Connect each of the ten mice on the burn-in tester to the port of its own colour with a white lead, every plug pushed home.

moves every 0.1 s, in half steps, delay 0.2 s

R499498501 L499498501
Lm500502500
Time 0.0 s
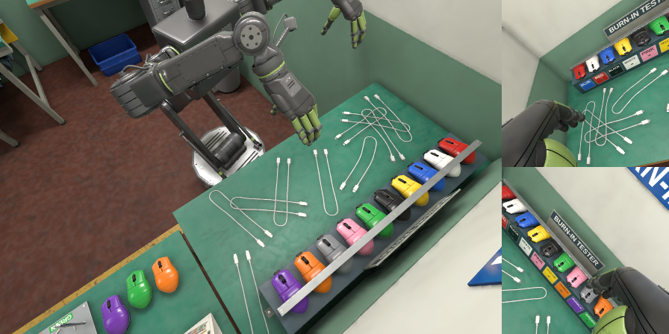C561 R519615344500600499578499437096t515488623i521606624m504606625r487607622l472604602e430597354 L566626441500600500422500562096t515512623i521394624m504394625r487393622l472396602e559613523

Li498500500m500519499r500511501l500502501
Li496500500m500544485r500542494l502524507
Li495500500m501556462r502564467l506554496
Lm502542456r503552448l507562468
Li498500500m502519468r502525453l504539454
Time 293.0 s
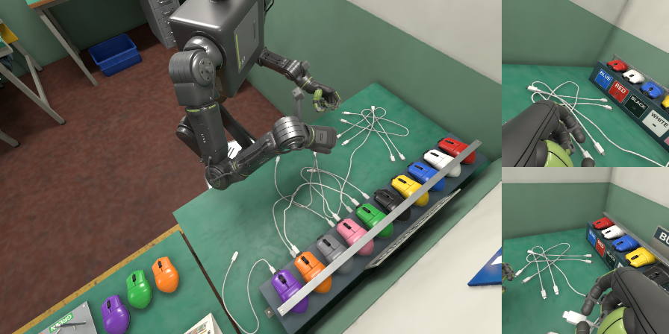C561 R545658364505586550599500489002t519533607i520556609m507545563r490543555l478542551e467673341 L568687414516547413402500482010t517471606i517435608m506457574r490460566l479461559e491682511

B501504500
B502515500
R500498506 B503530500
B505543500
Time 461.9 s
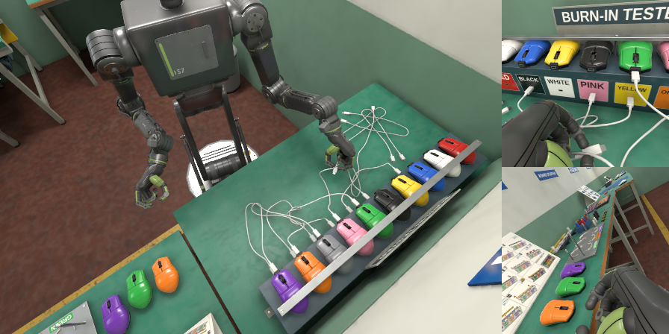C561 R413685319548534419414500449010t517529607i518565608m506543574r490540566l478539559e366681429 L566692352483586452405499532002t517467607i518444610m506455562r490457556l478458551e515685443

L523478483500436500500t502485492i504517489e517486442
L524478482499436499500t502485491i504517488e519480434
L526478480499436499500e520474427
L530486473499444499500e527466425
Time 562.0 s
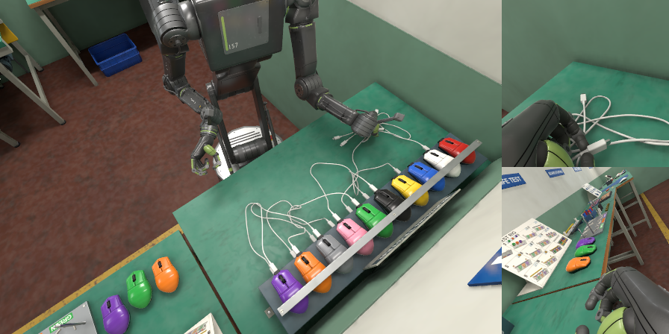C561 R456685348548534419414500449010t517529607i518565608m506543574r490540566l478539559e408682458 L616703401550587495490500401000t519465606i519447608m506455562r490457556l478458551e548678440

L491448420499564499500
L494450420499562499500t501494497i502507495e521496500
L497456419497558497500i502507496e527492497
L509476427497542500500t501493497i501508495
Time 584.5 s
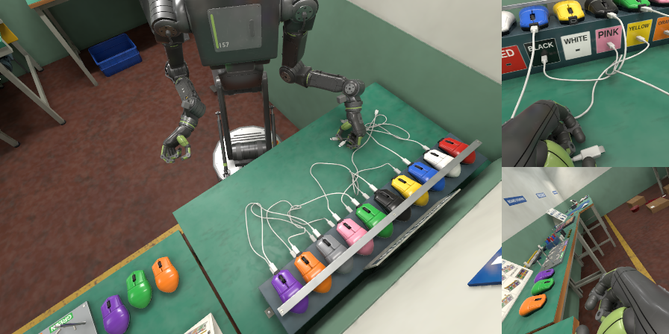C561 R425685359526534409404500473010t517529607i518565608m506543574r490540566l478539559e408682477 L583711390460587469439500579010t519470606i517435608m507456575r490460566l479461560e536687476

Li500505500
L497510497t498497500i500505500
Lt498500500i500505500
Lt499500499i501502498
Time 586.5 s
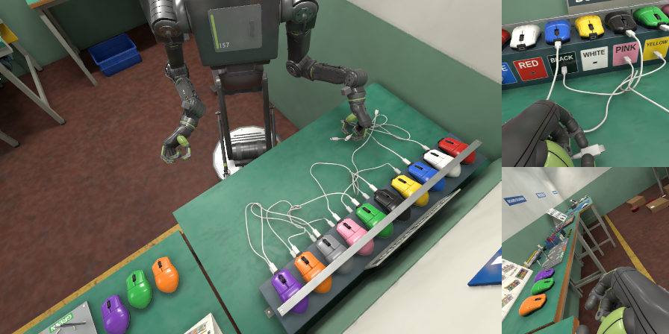C561 R425685358525534410404500473010t517529607i518565608m506543574r490540566l478539559e408682477 L588699392466587464427500568002t519466606i518443609m507455563r490459556l478459551e543685483

L556422521500440500500t501491495i501510494e537498482
L558422519497442500500t501490494i501511493e527508452
L552430517497446500500t501488493i502512492e526508438
L542442513500456500500t501487493i503514492
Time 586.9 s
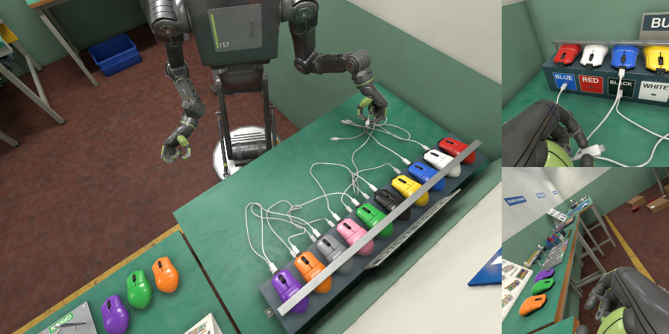C561 R425685359525534409404500473010t517529607i518565608m506543574r490540566l478539559e408682477 L600684396482586453406500534002t518466606i518443609m507455563r490457556l478459551e552683484

L527460508500470500500t501486492i503514491
L513482504500486500500t502488493i499512492
Lt502492495i501509494m500500499
Lt502494497i502507496
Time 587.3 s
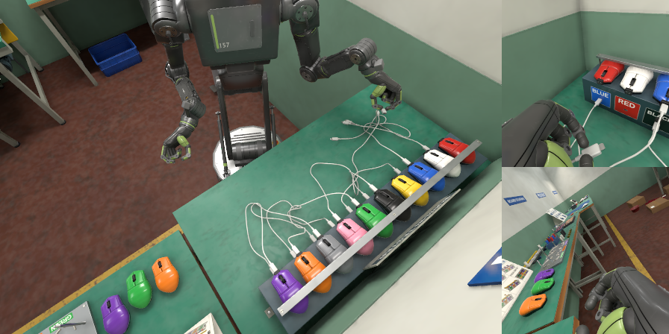C561 R425685358525534410404500473010t517529607i518565608m506543574r490540566l478539559e408682477 L610671400499585448400500501002t517466607i518443609m507455563r489457556l478459551e557684473

L497498500i500507496
hold
Lt501494496 B502497494
B508489480
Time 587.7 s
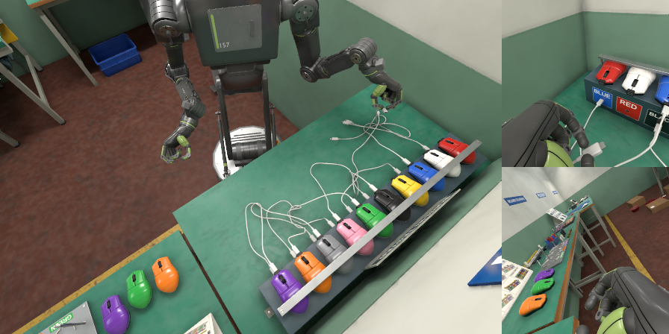C561 R425685358525534410404500473010t517529607i518565608m506543574r490540566l478539559e408682477 L610671400499586448400500501002t518466607i519443609m507455562r489457556l478459551e558684473

B515480462
B520472448
B523467441
B523467441
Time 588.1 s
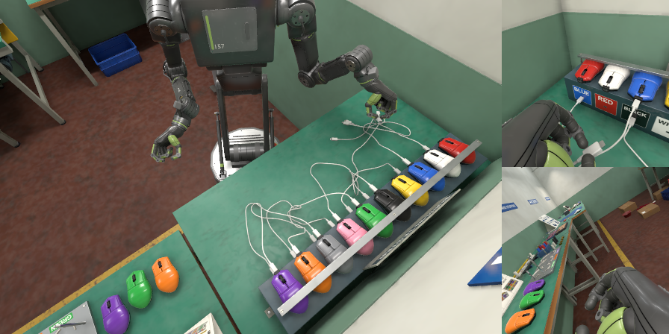C561 R412685359518534408402500481010t517529607i518565608m506543574r490540566l478539559e404682478 L600672386495585448400499509003t519467607i518443609m507455562r489457556l478459551e554684464

B520472449
B514480463
B506490481
hold
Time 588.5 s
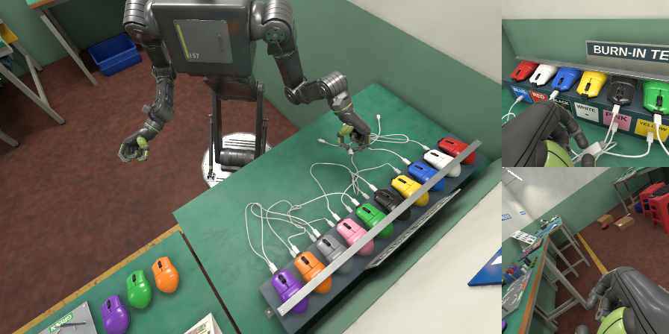C561 R380686360503534406400501497010t517529607i518565608m506543574r490540566l478539559e394682480 L570671355487586450403500525003t519467607i518443609m507455562r489457556l478459551e539684441

hold
hold
hold
hold
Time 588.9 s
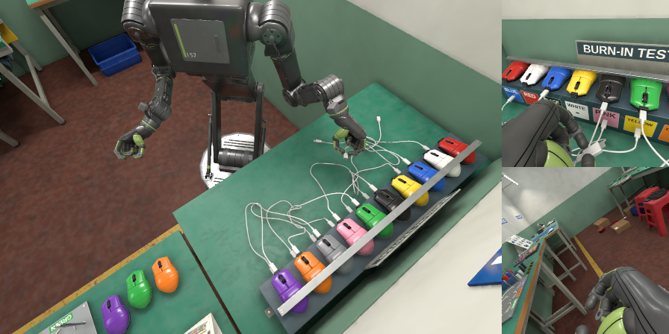C561 R379685362501534406400500499010t517529607i518565608m506543574r490540566l478539559e393682482 L568672354486586450404500527003t519467607i518443609m507455562r489457556l478459551e536684438

hold
hold
hold
hold
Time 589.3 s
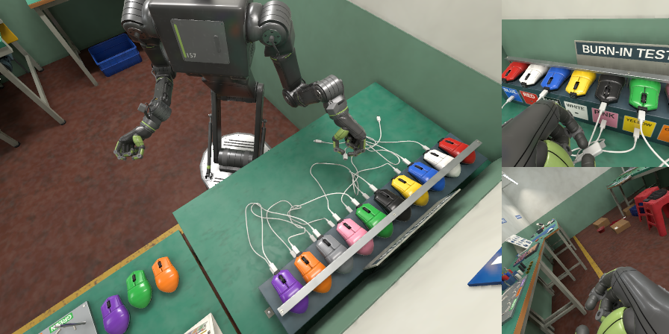C561 R378685362501534406400500499010t517529607i518565608m506543574r490540566l478539559e393682481 L567671353486586450404500527003t519467607i518443609m507455562r489457556l478459551e536684437

L514512502500484500500
L531530504499468499500
L546546506499452499500e479506505
L558556507499440499500e495502503
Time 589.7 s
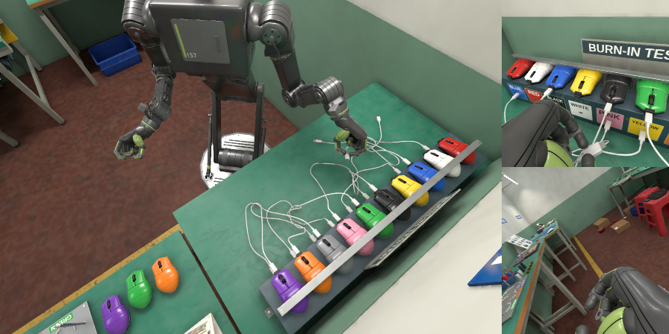C561 R378685362501534406400500499010t517529607i518565608m506543574r490540566l478539559e393682481 L570673354490585449402500519003t519467607i518443609m507455562r489457556l478459551e535685437

L566560508500436497500t500493496e508498494
L566560508500436497500t500491495i502508495m500500501e500500476
L565560502499438499500t500490494i502510494e486504455
L562560494499444499500t500488493i502511493e487502443
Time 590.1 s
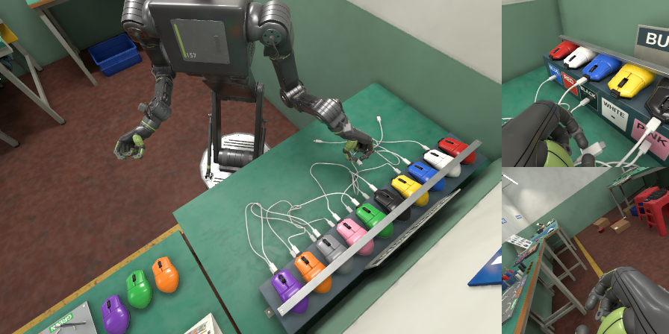C561 R378685362501534406400500499010t517529607i518565608m506543574r490540566l478539559e393682481 L584686355513585449403500475002t519466607i518443609m507455562r489457556l478459551e533685437

L551554482499462499500t500487493i502512493
L539546471501480499500t500486492i503513492
L527534470501492499500
L516522476
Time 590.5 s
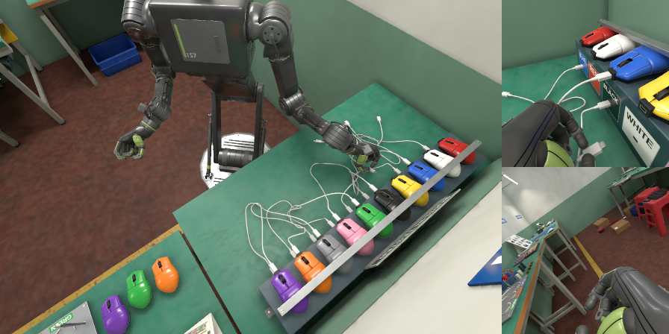C561 R378685362501534406400500499010t517529607i518565608m506543574r490540566l478539559e393682481 L598699353530585456418500443002t519466607i518443609m507455563r489457556l478459551e531686427

L508510488t500488493i502512493
Lt500492495i502508495m500500499
Lt499494496i501506496
hold
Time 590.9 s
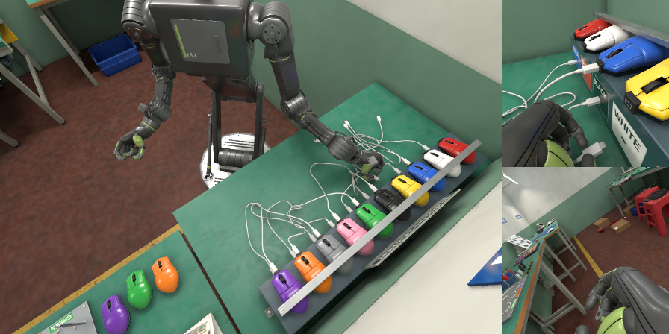C561 R378685362501534406400500499010t517529607i518565608m506543574r490540566l478539559e393682481 L601704349532585458419501441002t519466607i518443609m507455563r489457556l478459551e532685421

hold
L499498499
L501496496504500501500
L505496491513502504500
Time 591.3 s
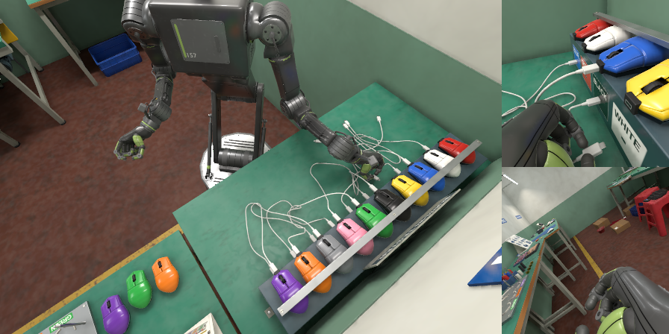C561 R378685362501534406400500499010t517529607i518565608m506543574r490540566l478539559e393682481 L601704349532585457419501441002t519466606i518443609m507455562r489457556l478459551e532685422

L506496487520502505500
L508496485523502504500
L505496488519502503500
L503496494
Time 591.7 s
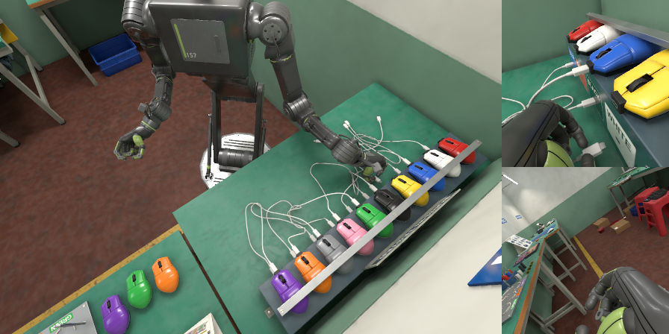C561 R378685362501534406400500499010t517529607i518565608m506543574r490540566l478539559e393682481 L603704347529590467418505443002t519466606i518443609m507455562r489457556l478459551e535683417

L500496500501500501500
L499496501
hold
hold
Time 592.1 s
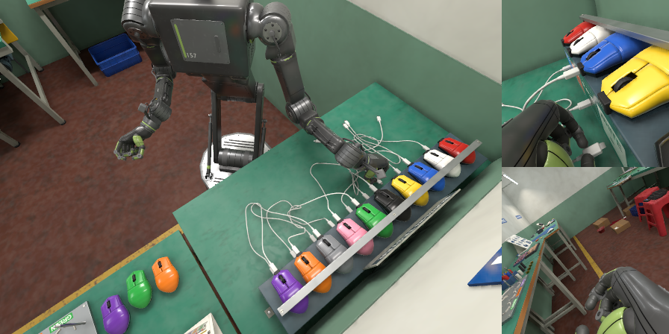C561 R378685362501534406400500499010t517529607i518565608m506543574r490540566l478539559e393682481 L603703346527592472418507444002t519466606i518443609m507455562r489457556l478459551e537681413

L500500497499498499500
L505502494496498499500
L508502491497498500500
L507500493
L503498494
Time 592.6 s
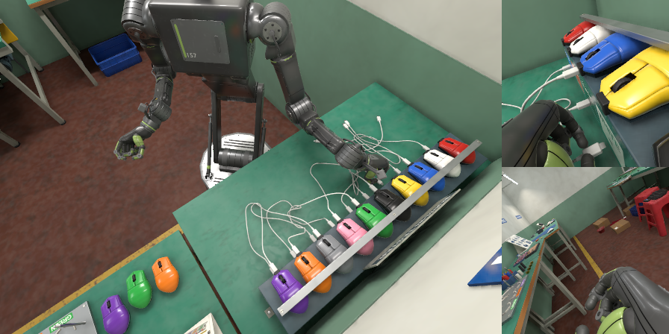C561 R378685362501534406400500499010t517529607i518565608m506543574r490540566l478539559e393682481 L604704345528592471418506443002t519466606i518443609m507455562r489457556l478459551e537681413

L503498494499500499500
L503498494
Lt502493496i502508495m500500501
L500496497t503491496i502510495
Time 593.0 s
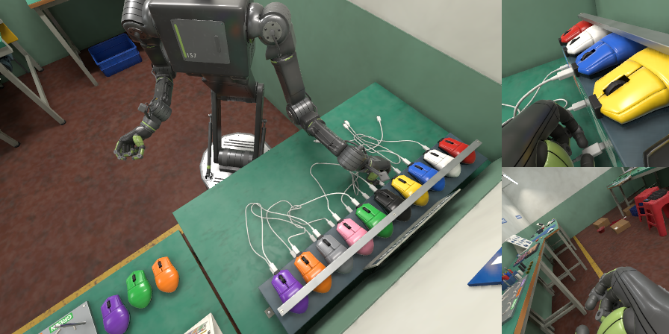C561 R378685362501534406400500499010t517529607i518565608m506543574r490540566l478539559e393682481 L605704344528592471419506442002t518466606i518443609m507455562r489457556l478459551e538681411

Lt502493496i502509495
Lt501491495i502510495
Lt501489494i502512493
L500498497t502483490i503517489
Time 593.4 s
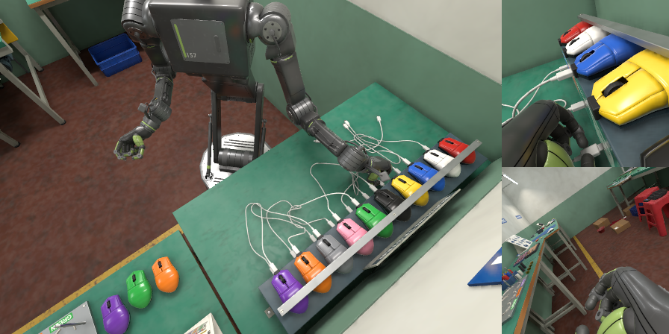C561 R378685362501534406400500499010t517529607i518565608m506543574r490540566l478539559e393682481 L606704344528591470419506442002t519466606i519443609m507455563r489457556l478459551e538680411

L501498496t502478486i504521484
Lt503478486
L503498494t503477485i505523483
hold
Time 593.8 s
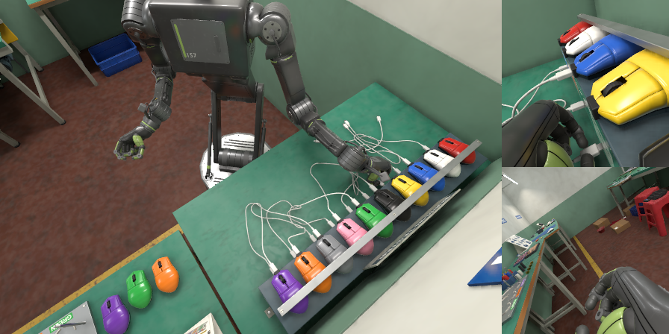C561 R378685362501534406400500499010t517529607i518565608m506543574r490540566l478539559e393682481 L606704343528591470419506442002t518466606i518443609m507455563r489457556l478459551e538680410

hold
L504498496499510499500t504474481i506525480
L504498496499518499500t505471478i507527477
L505498491499508499500t505470477i507528476
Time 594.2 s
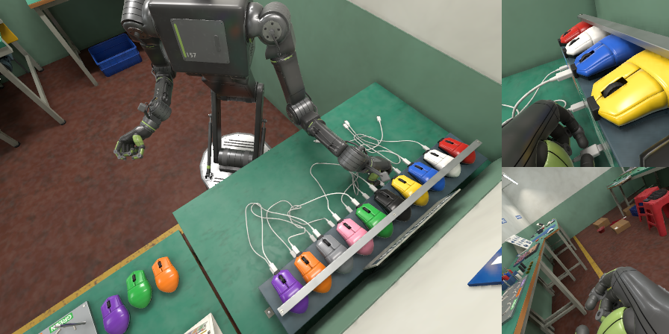C561 R378685362501534406400500499010t517529607i518565608m506543574r490540566l478539559e393682481 L606704343528591470419506442002t518466607i519443609m507455563r489457556l478459551e538680410

L506498487500494500500
L508498483499490499500
L509498481499490499500
L510498480499494499500
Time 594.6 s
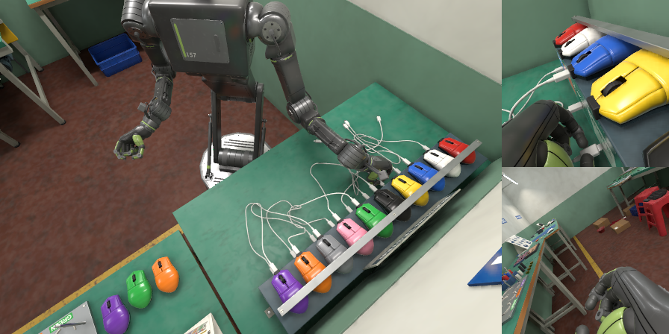C561 R378685362501534406400500499010t517529607i518565608m506543574r490540566l478539559e393682481 L606704343527591469416506445002t518465607i518442609m507455563r489457556l478459551e538681412

L510500480500496500500
L507500490500500500500e510496498
L501498499500506500500
hold
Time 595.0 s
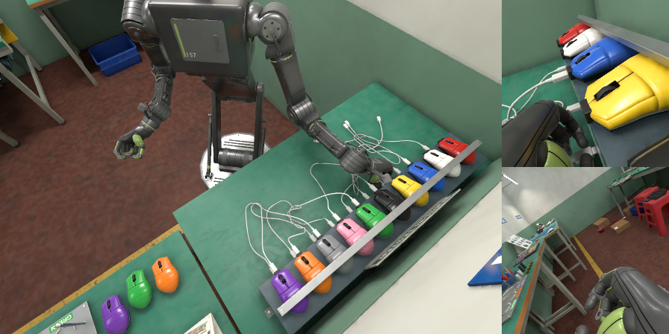C561 R378685362501534406400500499010t517529607i518565608m506543574r490540566l478539559e393682481 L607704341529591470420506441002t517465607i518442609m507455563r489457556l478459551e538679408

hold
Lt504471477i508529474
hold
hold
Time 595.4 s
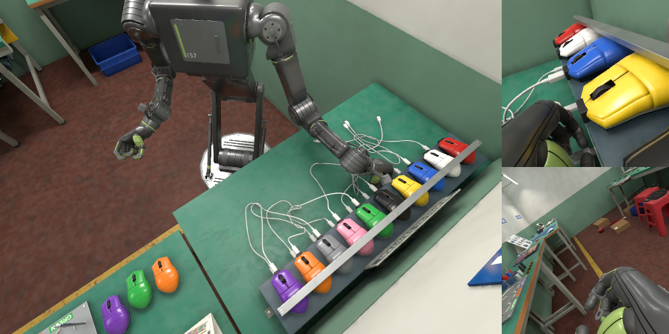C561 R378685362501534406400500499010t517529607i518565608m506543574r490540566l478539559e393682481 L607704341528591470418506443001t518465607i518442610m507455563r489457556l478459551e539679409

hold
L497498500t503477484i506524482
Lt501491495i502509495
Lt500501500i500499500
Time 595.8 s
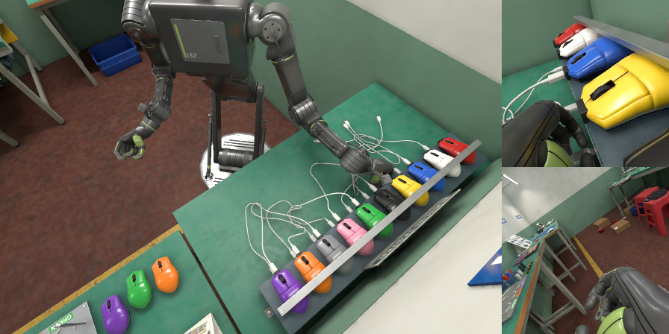C561 R378685362501534406400500499010t517529607i518565608m506543574r490540566l478539559e393682481 L607704341528591470418506443001t518465607i518442609m507455563r489457556l478459551e539679409

L499498499t500503500i500496500
Lt500506501i499494500
Lt500508500i499490499m500501505r500502504l500500503
Li499494499m500502507r500501504l500501503
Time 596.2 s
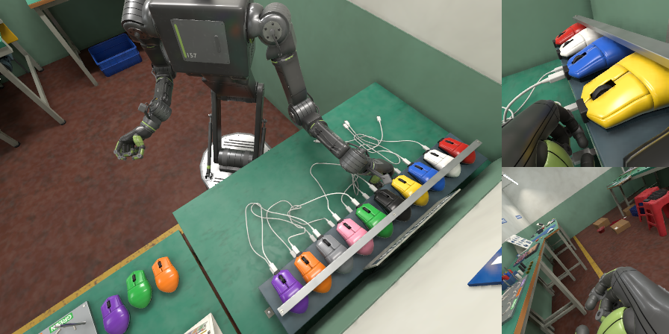C561 R378685362501534406400500499010t517529607i518565608m506543574r490540566l478539559e393682481 L607704341528591470418506443003t518466607i518441609m507455563r489457556l478459551e539679409

Lt499503499m500502508r500502507l501502506
L496498502i500500499m499500506r500500504
L488498508496498502500t499499500m499499504r500500504l500500503
L480498514492494503500r500500502l500500502
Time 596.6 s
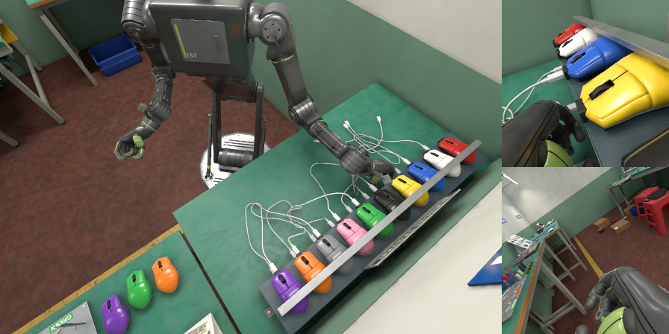C561 R378685362501534406400500499010t517529607i518565608m506543574r490540566l478539559e393682481 L607704341528591470418506443013t518473607i517433609m507457570r490459560l478460554e539679409

L478498518492494503500m500500502r500500502
L480498517493494505500l501501502
L486498509r500500501
Lr500501501
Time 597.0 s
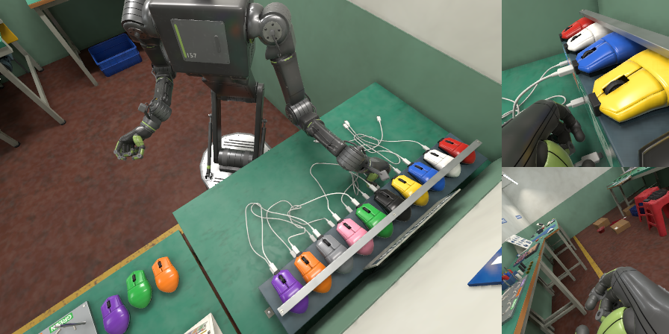C561 R378685362501534406400500499010t517529607i518565608m506543574r490540566l478539559e393682481 L604704343527590466420502440013t517472607i517433608m506456573r490459564l478460558e536681411

hold
Lr500501501
hold
hold
L499496501
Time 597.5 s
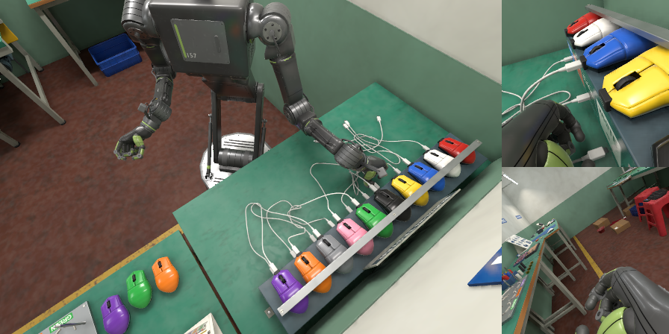C561 R378685362501534406400500499010t517529607i518565608m506543574r490540566l478539559e393682481 L602704344527590465421500439012t517472607i517433608m506457574r490460566l479461560e535682412

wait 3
L500516503494498495500
L502532504490498491500
L502536504491498492500
L501528501
L499514501
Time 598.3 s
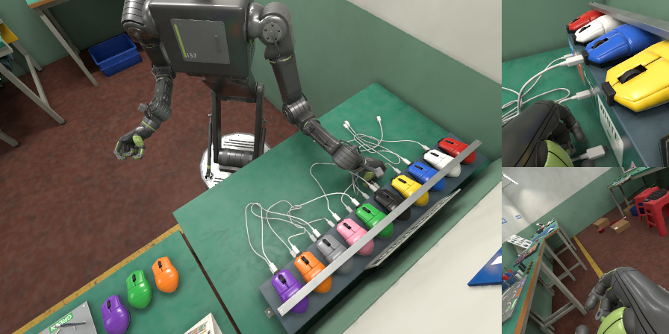C561 R378685362501534406400500499010t517529607i518565608m506543574r490540566l478539559e393682481 L603708344530588462422500438012t517472607i517433608m506457574r490460566l479461560e534683414

hold
hold
Lt500495500i500505500
hold
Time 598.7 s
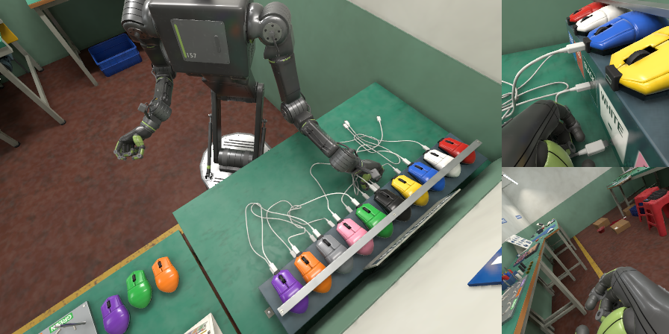C561 R378685362501534406400500499010t517529607i518565608m506543574r490540566l478539559e393682481 L603712345532586461422500437012t517472607i517433608m506457574r490460566l479461560e533683415

L500498500i501505500
Li501505500
Li501505500
Lt500499500i500505500
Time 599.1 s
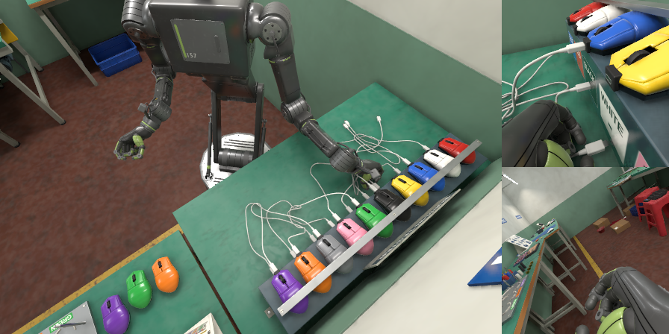C561 R378685362501534406400500499010t517529607i518565608m506543574r490540566l478539559e393682481 L603712345532587461422500437006t517468607i518437608m506457574r490460566l479461560e533683415

Lt500498500i500505500
Lt501499500i500501500
Lt501497498i501504498m500500499r500500499l500500499
Lt501494496i501507496m500500497r500500497l501500497
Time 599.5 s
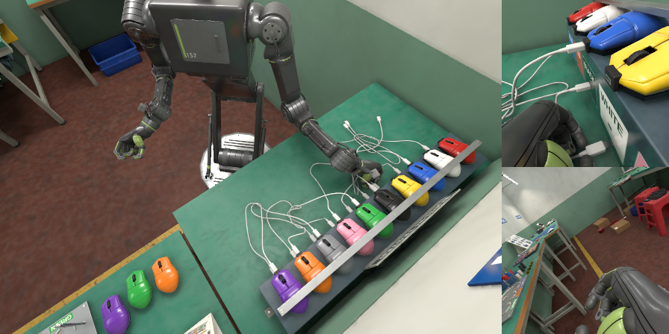C561 R378685362501534406400500499010t517529607i518565608m506543574r490540566l478539559e393682481 L603712345532587461422500437002t517467607i518443609m506457574r490460566l479461560e533683415

Li501507496
Lm500500497r500500497
Lt500493497m500500497r500500497l501499497
Lm500500497
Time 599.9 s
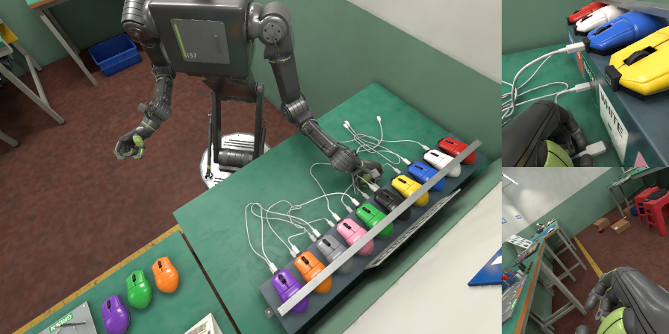C561 R378685362501534406400500499010t517529607i518565608m506543574r490540566l478539559e393682481 L603712344532586461422500437002t518466606i518443608m506457572r490460563l479461557e533683415

Li501507497m500500497r500500497
L497496500t501493497m500500497r500499497l500500498
L495488506
L489478512m500500497r500499497l500500498
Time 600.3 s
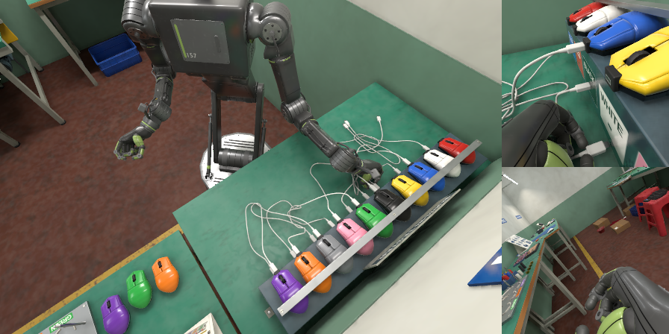C561 R378685362501534406400500499010t517529607i518565608m506543574r490540566l478539559e393682481 L603712345532586461422500437001t517466607i518443608m506457568r490460560l479460554e533683415

L488472516499502499500
L487470521496504499500
L487472523496506499500m500499498r500499499l500499499e499506534
L488474522497506497500
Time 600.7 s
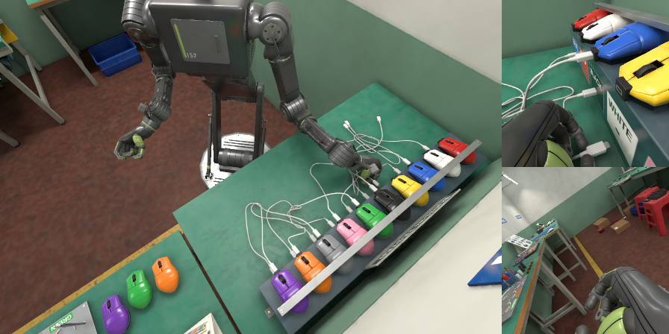C561 R378685362501534406400500499010t517529607i518565608m506543574r490540566l478539559e393682481 L601707347532586460421500438001t518466607i518444608m506457565r490459557l479460552e532684417

L492484515497504497500
Lm500499499r499499499l500499499
hold
hold
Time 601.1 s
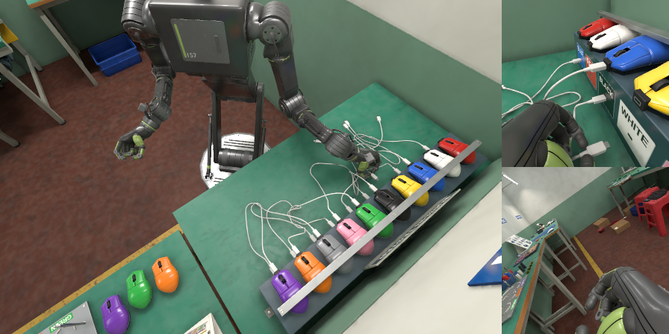C561 R378685362501534406400500499010t517529607i518565608m506543574r490540566l478539559e393682481 L599703351531585457419500441002t518466607i518444608m506456563r490458557l478459551e531685424

hold
L509494490491510498500
L520494478486518495500
L520496478490512496500
L513498482
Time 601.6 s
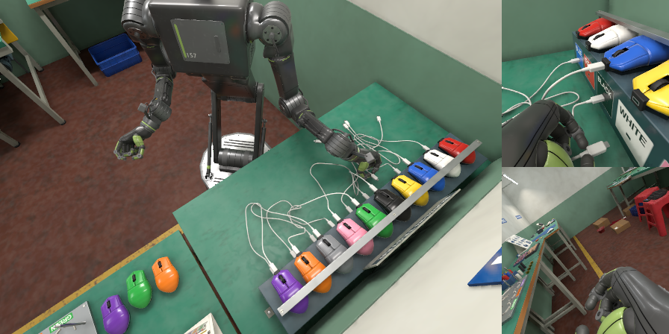C561 R378685362501534406400500499010t517529607i518565608m506543574r490540566l478539559e393682481 L600703350531583454418499443002t518466607i518444608m506455563r490458556l478458551e532685425

L506498487
L504498490
L502498491
L504496493
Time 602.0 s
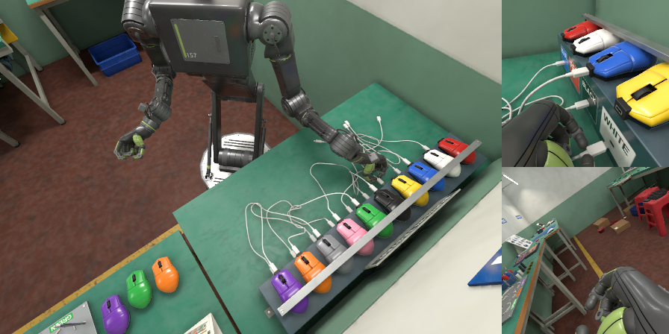C561 R378685362501534406400500499010t517529607i518565608m506543574r490540566l478539559e393682481 L604703346529580448415498448002t518466607i518444608m506455563r490458556l478458551e534685424

Lt501492496i502507496r500499500
Lt501491495i502509495
Lt502490495
Lt502488494i502511494
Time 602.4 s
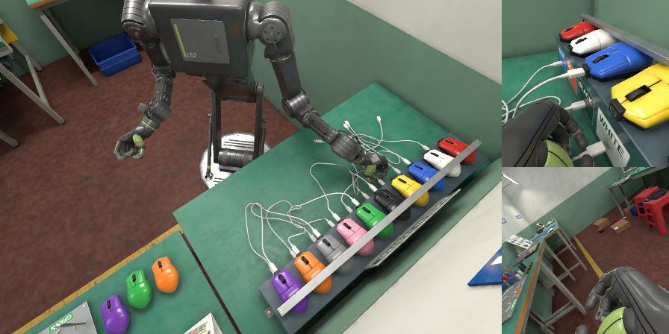C561 R378685362501534406400500499010t517529607i518565608m506543574r490540566l478539559e393682481 L604703344529581448415498448002t517466607i519444608m506455563r490458556l478458551e534684423

Li502512493
hold
Lt503486492i498513492
L500502497494504500500t505479487i504518487m500500501l500500501
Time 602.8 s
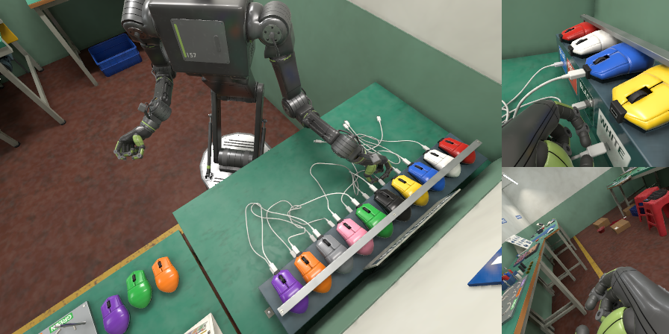C561 R378685362501534406400500499010t517529607i518565608m506543574r490540566l478539559e393682481 L605702345530580448415498448002t516466607i523444609m506455563r490457556l478458551e534684423

L501502499487508502500t505475483i505521484
L503500494487500502500i504522484
L504498490494488500500l501500500
L505498483499486499500t505474482m500500499
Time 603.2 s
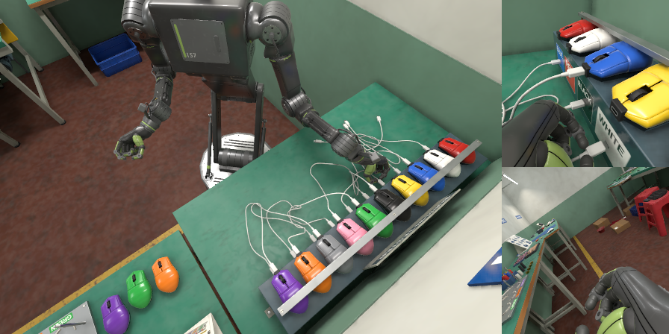C561 R378685362501534406400500499010t517529607i518565608m506543574r490540566l478539559e393682481 L604703344527578444413495451002t517467607i519444608m506455563r490457556l478458551e534685425

L507498480500486500500
L510498480
L510498482499496499500
L507498490499502499500
